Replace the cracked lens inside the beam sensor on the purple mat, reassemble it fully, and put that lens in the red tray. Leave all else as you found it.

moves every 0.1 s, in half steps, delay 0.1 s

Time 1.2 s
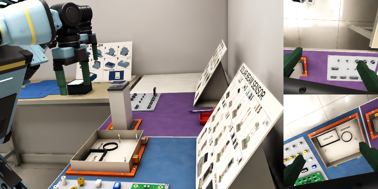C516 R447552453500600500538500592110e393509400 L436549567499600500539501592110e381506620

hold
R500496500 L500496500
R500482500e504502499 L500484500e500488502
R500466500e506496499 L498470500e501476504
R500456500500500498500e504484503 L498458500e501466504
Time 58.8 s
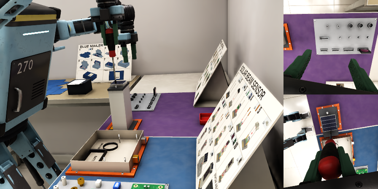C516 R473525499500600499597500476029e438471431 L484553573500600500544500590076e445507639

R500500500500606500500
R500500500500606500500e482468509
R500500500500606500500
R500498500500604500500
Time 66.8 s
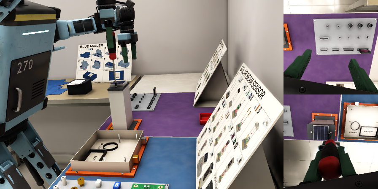C516 R473527499499600500516500401029e435464433 L484553573500600500544500590076e445507639

R500506500500392500500
R500506500500392500500
R502506500502392500500e513530489
R502506500502394500500
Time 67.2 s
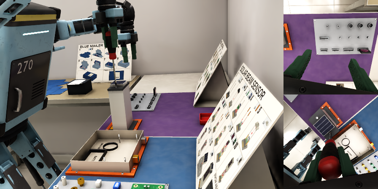C516 R473527499499600499583500444029e438470431 L484553573500600500544500590076e445507640

R500506500500396500500
R500506500500396500500e506514496
R502506500500394500500
R500506500500392500500e508518498
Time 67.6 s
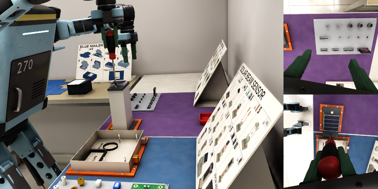C516 R473527499500600498598500520029e440475430 L484552573500600500544500590076e445507640

R500506500500394500500
R500506500500394500500
R502506500500392502500
R502506500500392502500e508522498
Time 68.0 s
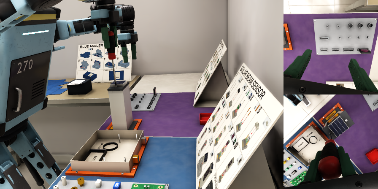C516 R473527499501600499554500584029e442479429 L484553573500600500544500590076e445507639

R500506500500392500500
R500506500500392500500
R500506500500392500500
R500506500500396500500e506520498
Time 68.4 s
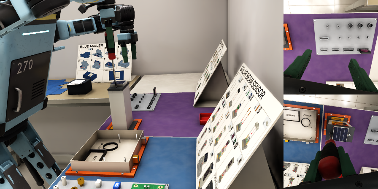C516 R473527499502600500486500599029e443484429 L484553573500600500544500590076e445507640

R500506500500434500500
R500506500500476500500
hold
hold
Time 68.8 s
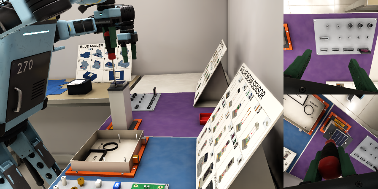C516 R473527499502600501441500581029e444486429 L484553573500600500544500590076e445507640

R502496500
R502486500500506500500
R500484500500538500500
R498492500500570500500
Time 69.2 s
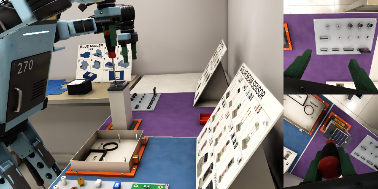C516 R473526499501600501442500581029e444485429 L484553573500600500544500590076e445507639

R500498500500586500500
R500498500500588502500e492476502
R500498500500590502500
R500498500500590500500
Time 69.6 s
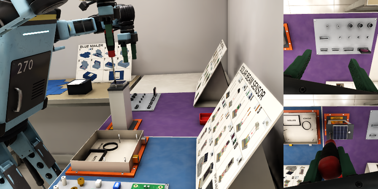C516 R473525499501600499507501600029e443481429 L484553573500600500544500590076e445507640

R500502500500588500500
R500502498500588500500
R500502500500590500500e494482502
R500502500500584500500
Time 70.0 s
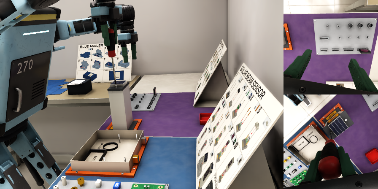C516 R473525499501600499568501573029e441478430 L484553573500600500544500590076e445507640

R500502500500552500500
R500508500
R500510500
R500512500500494500500
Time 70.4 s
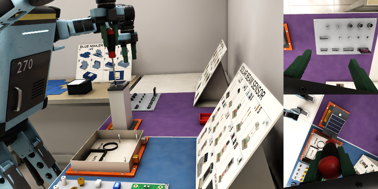C516 R473526499500600498588501548029e441476430 L484553573500600500544500590076e445507639

R500508500500462500500e504508498
R500506500500428500500e504512496
R500506500500412500500
R500506500500408500500
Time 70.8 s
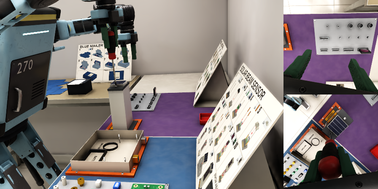C516 R473527499501600499565500576029e441477430 L484553573500600500544500590076e445507639

R500506500500410500500
R500506500500410500500e506518496
R500506500500410500500
R500506500500410500500
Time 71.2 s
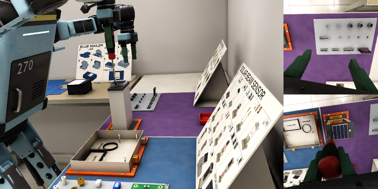C516 R473527499502600499502501600029e443481429 L484553573500600500544500590076e445507640

R502506500500410500500
R502506500500416500500e504516498
R500506500500446500500
hold
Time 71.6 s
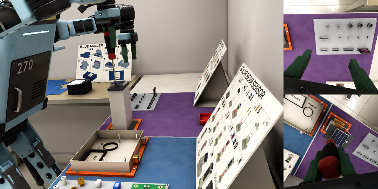C516 R473527499502600500447501585029e444485429 L484553573500600500544500590076e445507640

hold
hold
R502490500
R502478502500502502500
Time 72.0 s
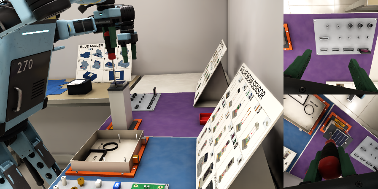C516 R473527499502600500440501580029e444485429 L484553573500600500544500590076e445507639

R503476516500514500500
R506488534500526500500
R511496558500532500500
R515498571500534500500
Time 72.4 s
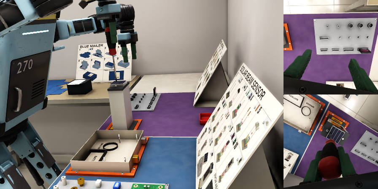C516 R474523504501600500452500588029e444483433 L484553573500600500544500590076e445507639

R513502563500534500500
R510506544500538498500
R505504522500562498500
R500500506502586500500e494482506
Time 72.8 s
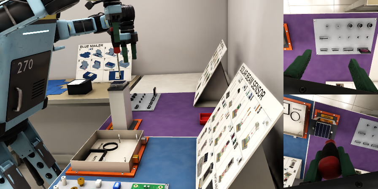C516 R477524517502600499480501598029e446482447 L484553574500600500544500590076e445507639

R500498500502598500500
R500500498500600500500
R500498500500600500500
R500500500500602502500
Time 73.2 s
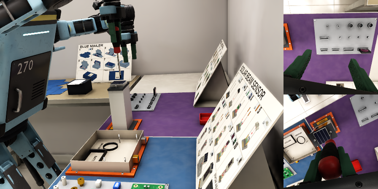C516 R477524517501600499552500586029e444478448 L484553573500600500544500590076e445507639

R500500500500600502500e490480502
R500500500500600500500
R498498500500600500500
R498502500500600500500
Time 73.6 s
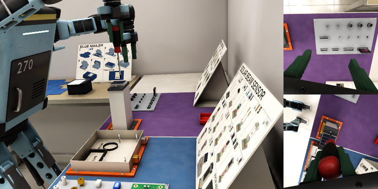C516 R477524517500600498597501525029e442474449 L484553573500600500544500590076e445507640

R500500500500600500500e488478503
R500500500500600500500
R500498500500600500500
R500498500500600500500
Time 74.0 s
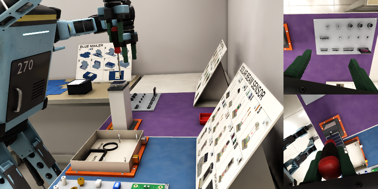C516 R477524517499600499587500451029e440470450 L484553573500600500544500590076e445507639

R500500500500600500500e485472511
R500500500500600500500
R500500500500602500500
R500500500500600502500
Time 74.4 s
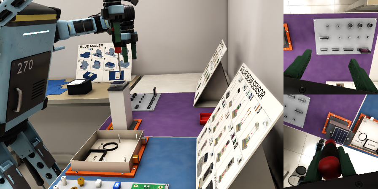C516 R477524517499600500529500404029e437464451 L484553573500600500544500590076e445507640

R500498500500600502500
R500500500500600500500
R500500500498600500500
R500500500498600500500e477472521
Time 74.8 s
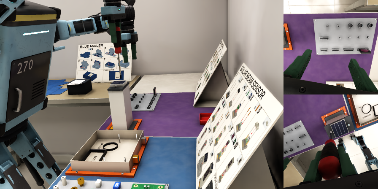C516 R477524517499600501454501411029e434460453 L484553573500600500544500590076e445507640

R500500500500600500500
R500500500500600500500e485484511
R500500500500600500500e498498502
R502498500500594500500
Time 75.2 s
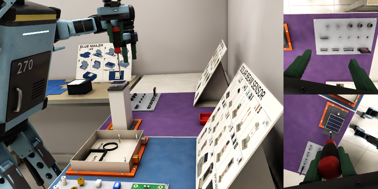C516 R477524517500600501409501459029e430455457 L484553573500600500544500590076e445507640

R502498500500558500500e496496504
hold
R500500500500502502500
R500498498
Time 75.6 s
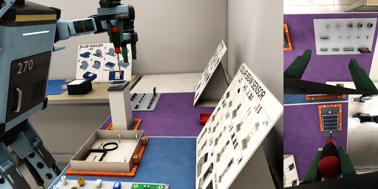C516 R477524517501600501400501503029e429454457 L484553573500600500544500590076e445507639

R498500500500500500500
hold
R500502500
R500510500
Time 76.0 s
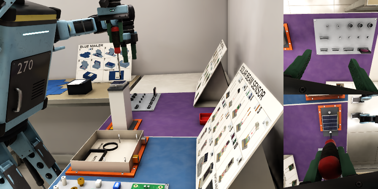C516 R477524517500600501400500503029e429454457 L484553573500600500544500590076e445507639

R500520500
R500522500
R500516500500494500500
R500508500500456500500
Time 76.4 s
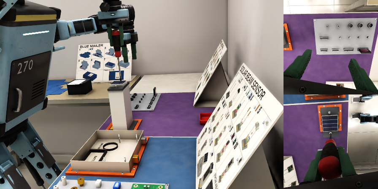C516 R477527517500600501400500502029e430455457 L484553573500600500544500590076e445507640

R500510500500416500500
R500510500500398500500
R500508500502394500500 L502500500
R500508500502394500500
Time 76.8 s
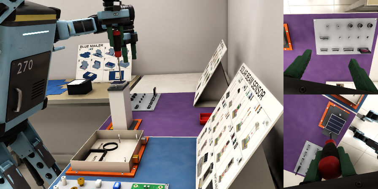C516 R477527517500600501417500444029e434459454 L484553573500600500544500590076e445507640

R500508500500394500500
R500508500500394500500e517526489
R500508500502394500500e515524489
R500506500502394500500
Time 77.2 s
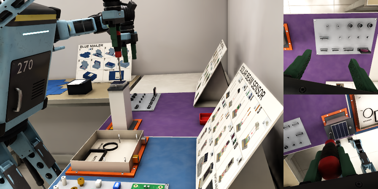C516 R476528517499600500482500402029e438465451 L484552574500600500544500590076e445507640

R500506500500392500500
R500506500500394500500
R502506500500394502500
R502506500502394502500
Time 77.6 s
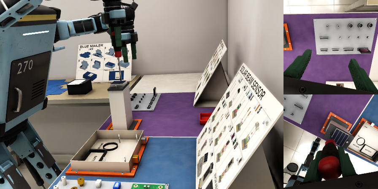C516 R476528517499600499550499413029e441471449 L484553573500600500544500590076e445507640

R500506500502394500500e510520494
R500506500502394500500
R500506500500394500500
R500506500500396500500
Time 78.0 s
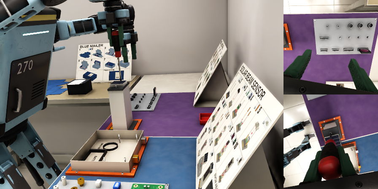C516 R477528517500600499597500476029e443475448 L484553573500600500544500590076e445507639

R500506500500394500500
R500506500500394500500
R500506500500394502500e506516498
R502506500500394502500
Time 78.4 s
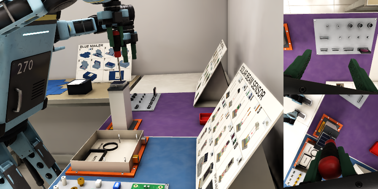C516 R476528517501600498579500561029e445480448 L484553573500600500544500590076e445507640

R500506500500394500500
R500506500500394500500
R500506500500394500500
R502506500500396502500
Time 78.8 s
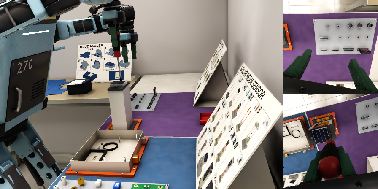C516 R476528517502600499511501599029e446483447 L484553573500600500544500590076e445507640

R500506500500402502500
R500506500500438500500
R500506500500478500500
hold
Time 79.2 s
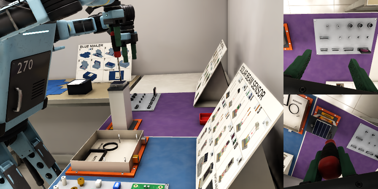C516 R477528517502600500456501590029e447487446 L484553573500600500544500590076e445507639

hold
R500496500
R500486500500508500500
R500484500500544500500e494478504
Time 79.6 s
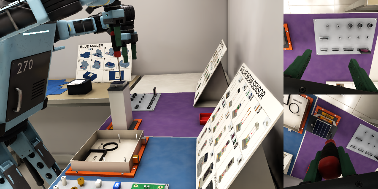C516 R477528517502600500456501590029e447487446 L484553573500600500544500590076e445507639

R500492500500584502500e492474504
R500496500500602502500e494480506
R500496500500606500500
R500500500500606500500
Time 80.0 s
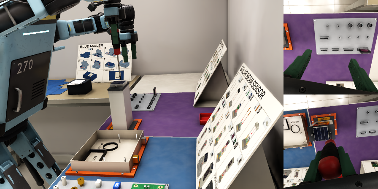C516 R477525517501600499508501600029e446482447 L484552573500600500544500590076e445507640

R500498500500604500500
R500500500500606500500
R500500500500606500500
R500500500500606500500
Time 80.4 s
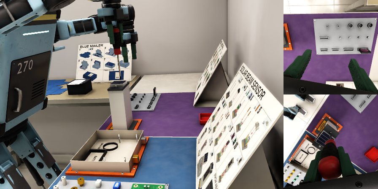C516 R477525517501600498583500555029e445479448 L484553573500600500544500590076e445507640

R500500500500606500500e490480500
R500500500500604500500
R498500500500604500500
R498500500500604500500e488476503
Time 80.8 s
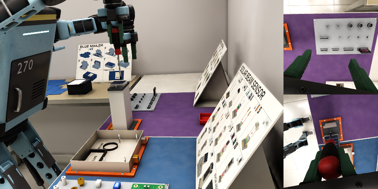C516 R477525517499600498597500478029e443475449 L484553573500600500544500590076e445507640

R500500500500606500500
R500498500500606500500
R500498500500606500500
R500500500500606500500
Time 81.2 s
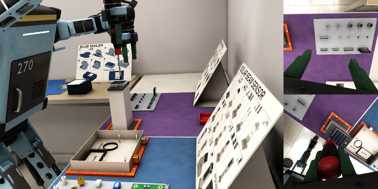C516 R477525517499600499551500414029e441470449 L484553573500600500544500590076e445507640

R500500500500604500500e484472509
R500500500500606500500
R500500500500606500500
R500502500500606502500
